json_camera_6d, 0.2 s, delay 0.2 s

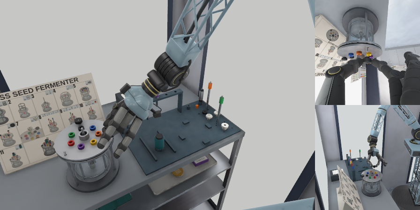R -158 71 703, -73 65 22, 20 50 -84, 23, tips 0 -25 175, 30 107 170, 0 21 178, -30 111 169. Camera 690, -1 -82 -58
{"arm": {"position": [-0.158, 0.071, 0.703], "rotation": [0.656, 0.566, 0.500, 0.204, 0.505, -0.839], "gripper": 0.023, "thumb": [0.000, -0.025, 0.175], "index": [0.030, 0.107, 0.170], "middle": [0.000, 0.021, 0.178], "ring": [-0.030, 0.111, 0.169]}}

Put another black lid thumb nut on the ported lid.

{"arm": {"position": [-0.158, 0.075, 0.705], "rotation": [0.653, 0.566, 0.503, 0.203, 0.509, -0.836], "gripper": 0.007, "thumb": [0.000, -0.022, 0.175], "index": [0.030, 0.107, 0.170], "middle": [0.000, 0.016, 0.176], "ring": [-0.030, 0.114, 0.166]}}
